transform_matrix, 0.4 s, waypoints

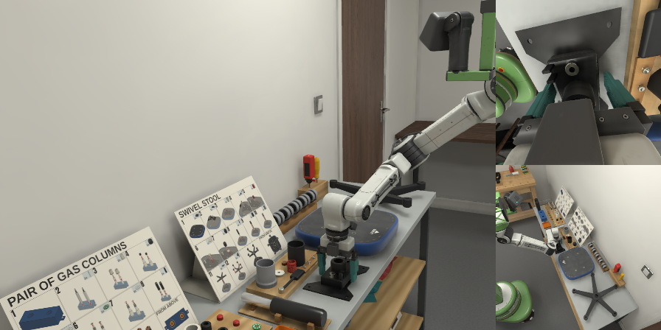R 753 214 25, -1 0 -100, 100 0 -1, 94. Base. Camera 266 1416 729, 54 -81 -25, -84 -54 -6
matrix: 0.004 1.000 -0.006 0.753 1.000 -0.004 -0.001 0.214 -0.001 -0.006 -1.000 0.025; gripper: 0.094
base: 0.000 0.000 0.000

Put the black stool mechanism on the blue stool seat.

matrix: 0.004 1.000 -0.004 0.752 1.000 -0.004 -0.001 0.215 -0.001 -0.004 -1.000 0.025; gripper: 0.036
